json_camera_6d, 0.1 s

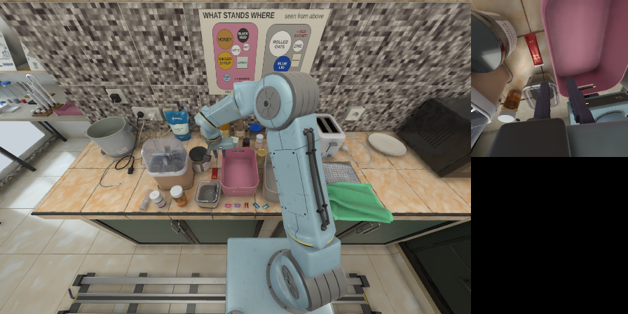R -81 -8 712, 8 66 75, 100 -7 -5, 24. Base. Head 0 49. Camera 1557, 0 -66 -75
{"arm": {"position": [-0.081, -0.008, 0.712], "rotation": [-0.018, -0.748, 0.664, 0.997, -0.066, -0.048], "gripper": 0.024}, "base": [0.000, 0.000, 0.000], "head": [0.000, 0.849]}

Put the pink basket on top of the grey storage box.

{"arm": {"position": [-0.077, -0.002, 0.721], "rotation": [-0.018, -0.748, 0.663, 0.997, -0.066, -0.048], "gripper": 0.024}, "base": [0.000, 0.000, 0.000], "head": [-0.001, 0.849]}
